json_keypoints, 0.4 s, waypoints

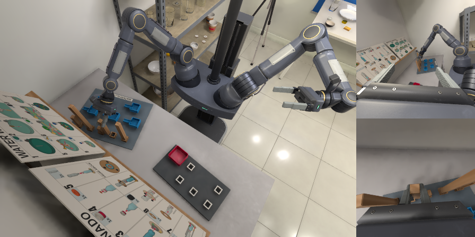R 628 -326 151, 67 9 -74, 13 -99 0, 20. L 233 349 475, 44 -89 -7, -84 -39 -39, 110. Base. Camera 823 249 1021, -45 -26 -86, -56 83 4
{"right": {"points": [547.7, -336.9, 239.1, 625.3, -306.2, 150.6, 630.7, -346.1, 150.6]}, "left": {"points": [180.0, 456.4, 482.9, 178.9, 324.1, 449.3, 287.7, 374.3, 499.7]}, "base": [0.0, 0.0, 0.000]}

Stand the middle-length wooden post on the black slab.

{"right": {"points": [586.5, -214.8, 296.5, 657.8, -175.0, 208.0, 665.4, -193.6, 208.0]}, "left": {"points": [180.2, 456.8, 482.7, 179.1, 324.5, 449.1, 287.9, 374.6, 499.6]}, "base": [0.0, 0.1, 0.000]}
